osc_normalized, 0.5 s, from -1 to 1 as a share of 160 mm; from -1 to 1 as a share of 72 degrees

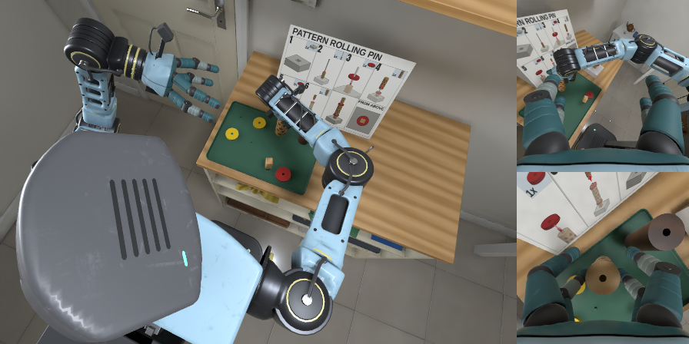R 591 -57 111, 35 -22 -91, -55 -84 -1, 61, tips 19 -39 131, 19 39 131, -19 27 133, -19 -27 133. L 373 86 429, 30 -84 -44, -80 -47 36, 112, tips 19 66 131, 19 -66 131, -19 -66 131, -19 66 131. Base. Camera 98 -128 894, 31 9 -95, 41 -91 4

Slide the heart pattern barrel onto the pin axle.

[-0.013, -0.008, 0.146, 0.000, 0.001, -0.010, -0.09, 0.000, 0.000, 0.000, 0.000, 0.000, 0.000, 0.000, 0.000, 0.000, 0.000, 0.006, 0.001, 0.003, 0.001, -0.001, 0.000, 0.000, 0.000, -1.00, 0.000, 0.000, 0.000, 0.000, 0.000, 0.000, 0.000, 0.000, 0.000, 0.000, 0.000, 0.000, 0.000, 0.000, 0.000]
